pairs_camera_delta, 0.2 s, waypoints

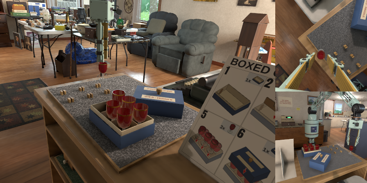R -170 -175 949, -7 91 40, -10 39 -91, 56. Base. Camera 1169, 7 -91 -40

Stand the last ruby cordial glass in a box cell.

position x=+0 y=+4 z=+2 rotation rx=+0.1 ry=+0.0 rz=+0.1 | base forward=+0 left=+0 turn_left=+0.0
